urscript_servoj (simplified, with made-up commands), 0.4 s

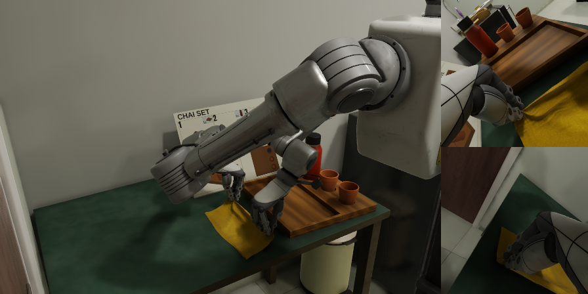R joints 61 17 -93 98 -141 40 -150, 355 150 48, 1 1 -100, 20 98 1, 0, tips 17 43 135, 27 54 136, 6 51 135, -11 51 131. L joints 38 39 -55 93 86 -61 -57, 557 121 49, -1 -3 -100, 16 99 -3, 0, tips 18 -45 135, 25 -57 137, 7 -56 136, -11 -51 131. Torso joints 827. Base. Camera -333 789 722, 75 -52 -40, -58 -82 -2
right: servoj([1.0619, 0.3024, -1.6159, 1.7086, -2.4598, 0.6997, -2.6096])
right: rq_move(255)
right: set_thumb([0.017, 0.043, 0.135])
right: set_index([0.027, 0.054, 0.136])
right: set_middle([0.006, 0.051, 0.135])
right: set_ring([-0.011, 0.051, 0.131])
left: servoj([0.6700, 0.6868, -0.9558, 1.6146, 1.4960, -1.0623, -0.9980])
left: rq_move(255)
left: set_thumb([0.018, -0.045, 0.135])
left: set_index([0.025, -0.057, 0.137])
left: set_middle([0.007, -0.056, 0.136])
left: set_ring([-0.011, -0.051, 0.131])
set_torso([0.827])
set_base([0.000, 0.000, 0.0000])

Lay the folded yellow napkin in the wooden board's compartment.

right: servoj([1.0660, 0.3036, -1.6144, 1.7131, -2.4554, 0.7024, -2.6086])
right: set_thumb([0.020, 0.068, 0.125])
right: set_index([0.022, 0.040, 0.130])
right: set_middle([0.006, 0.045, 0.132])
right: set_ring([-0.012, 0.052, 0.131])
left: servoj([0.6795, 0.6940, -0.9676, 1.6183, 1.5064, -1.0543, -0.9948])
left: set_thumb([0.020, -0.068, 0.126])
left: set_index([0.022, -0.042, 0.131])
left: set_middle([0.006, -0.049, 0.133])
left: set_ring([-0.011, -0.052, 0.131])
set_base([0.000, 0.000, -0.0002])
